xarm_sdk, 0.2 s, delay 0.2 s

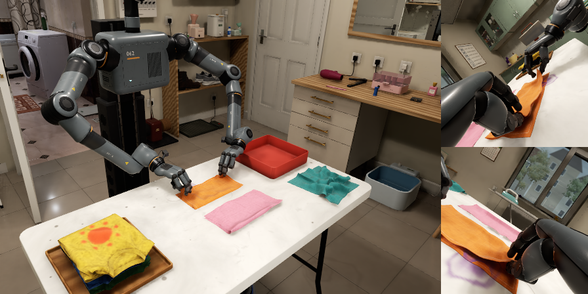R 538 -113 26, 50 17 -85, 85 8 52, 4, tips 17 37 123, 25 58 124, 6 58 124, -13 40 64. L 538 92 28, 20 -53 -82, -36 74 -56, 4, tips 17 -38 123, 24 -58 124, 6 -58 124, -13 -41 64. Base. Camera 1385 -797 735, -63 65 -43, 70 71 4
right.set_servo_cartesian([538.3, -113.4, 25.7, 148.8, -6.3, 99.1])
right.set_gripper_position(37)
right.move_thumb(16.9, 37.3, 122.6)
right.move_index(24.5, 58.3, 124.0)
right.move_middle(5.6, 57.8, 124.2)
right.move_ring(-13.2, 40.5, 64.3)
left.set_servo_cartesian([537.6, 92.0, 28.3, -145.6, -2.5, -156.1])
left.set_gripper_position(33)
left.move_thumb(16.8, -37.5, 122.8)
left.move_index(24.5, -57.8, 124.3)
left.move_middle(5.6, -57.8, 124.2)
left.move_ring(-13.2, -40.6, 64.4)
base.move(0.0, 0.0, 0.0)

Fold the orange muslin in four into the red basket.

right.set_servo_cartesian([534.3, -113.4, 26.7, 150.4, -6.0, 98.9])
right.set_gripper_position(141)
right.move_thumb(16.6, 30.6, 123.1)
right.move_index(24.4, 62.1, 125.1)
right.move_middle(5.6, 63.6, 124.5)
right.move_ring(-13.2, 40.6, 66.6)
left.set_servo_cartesian([534.7, 93.8, 29.7, -146.9, -2.7, -156.0])
left.set_gripper_position(142)
left.move_thumb(16.8, -30.3, 123.2)
left.move_index(24.6, -63.4, 124.5)
left.move_middle(5.6, -63.3, 124.4)
left.move_ring(-13.5, -40.5, 65.6)
